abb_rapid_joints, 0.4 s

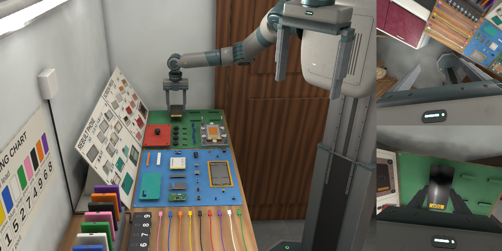R joints -35 47 48 72 -123 83 -98, 148 -830 49, 0 0 -100, -80 60 0, 71. L joints 116 37 -88 112 -64 98 -103, 500 152 562, 0 0 -100, 0 -100 0, 128. Torso joints 938. Base. Camera 1152 577 843, -54 -70 -46, -79 62 -2
T_ROB_R: MoveAbsJ [-35.4,47.4,48.0,72.1,-123.2,83.0,-98.2], vmax, fine, tool0;
T_ROB_R: g_MoveTo 70.8;
T_ROB_L: MoveAbsJ [115.8,37.0,-87.8,112.0,-64.1,98.3,-102.6], vmax, fine, tool0;
T_ROB_L: g_MoveTo 128.0;
Set_torso [938.2];
Set_base [0.0,0.0,0.0];

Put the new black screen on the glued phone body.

T_ROB_R: MoveAbsJ [-44.2,43.1,57.0,94.5,-121.3,93.9,-87.0], vmax, fine, tool0;
T_ROB_R: g_MoveTo 60.9;
T_ROB_L: MoveAbsJ [115.8,37.0,-87.8,111.9,-64.1,98.3,-102.7], vmax, fine, tool0;
Set_base [0.0,-0.1,0.0];
